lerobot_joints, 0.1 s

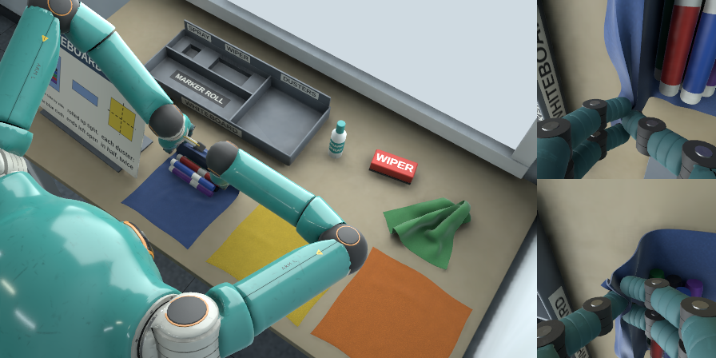R joints 92 42 -71 114 55 -75 -89, 482 29 73, 35 27 -90, -93 -1 -37, 0, tips 0 -8 145, 12 4 147, -12 3 146. L joints 134 51 -126 122 -110 63 -75, 482 185 74, 35 27 -89, -93 0 -37, 0, tips 0 5 146, 12 -5 147, -12 -4 146. Torso joints 410. Base. Camera -84 -482 1264, 43 30 -85, 61 -79 3
{"right_j1.pos": 92.5, "right_j2.pos": 41.6, "right_j3.pos": -71.5, "right_j4.pos": 113.8, "right_j5.pos": 55.0, "right_j6.pos": -75.0, "right_j7.pos": -89.4, "right_grip.pos": 0, "right_thumb_x.pos": 0.0, "right_thumb_y.pos": -7.7, "right_thumb_z.pos": 145.2, "right_index_x.pos": 11.5, "right_index_y.pos": 3.7, "right_index_z.pos": 146.6, "right_middle_x.pos": -11.5, "right_middle_y.pos": 3.2, "right_middle_z.pos": 146.0, "left_j1.pos": 133.7, "left_j2.pos": 51.2, "left_j3.pos": -126.0, "left_j4.pos": 122.0, "left_j5.pos": -109.6, "left_j6.pos": 63.4, "left_j7.pos": -75.0, "left_grip.pos": 0, "left_thumb_x.pos": 0.0, "left_thumb_y.pos": 5.4, "left_thumb_z.pos": 146.1, "left_index_x.pos": 11.5, "left_index_y.pos": -4.6, "left_index_z.pos": 146.5, "left_middle_x.pos": -11.5, "left_middle_y.pos": -4.1, "left_middle_z.pos": 146.4, "t1.pos": 410.0, "forward.pos": 0.0, "left.pos": 0.0, "turn_left.pos": 0.0}

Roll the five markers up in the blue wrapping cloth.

{"right_j1.pos": 90.9, "right_j2.pos": 42.5, "right_j3.pos": -72.6, "right_j4.pos": 119.0, "right_j5.pos": 47.8, "right_j6.pos": -75.3, "right_j7.pos": -85.6, "right_grip.pos": 0, "right_thumb_x.pos": 0.0, "right_thumb_y.pos": 18.1, "right_thumb_z.pos": 129.6, "right_index_x.pos": 11.5, "right_index_y.pos": -17.7, "right_index_z.pos": 134.8, "right_middle_x.pos": -11.5, "right_middle_y.pos": -15.1, "right_middle_z.pos": 135.0, "left_j1.pos": 133.5, "left_j2.pos": 49.5, "left_j3.pos": -126.7, "left_j4.pos": 126.2, "left_j5.pos": -115.4, "left_j6.pos": 67.4, "left_j7.pos": -66.2, "left_grip.pos": 0, "left_thumb_x.pos": 0.0, "left_thumb_y.pos": -22.3, "left_thumb_z.pos": 128.5, "left_index_x.pos": 11.5, "left_index_y.pos": 15.6, "left_index_z.pos": 135.1, "left_middle_x.pos": -11.5, "left_middle_y.pos": 15.9, "left_middle_z.pos": 135.1, "t1.pos": 410.0, "forward.pos": 0.2, "left.pos": -0.1, "turn_left.pos": 0.0}
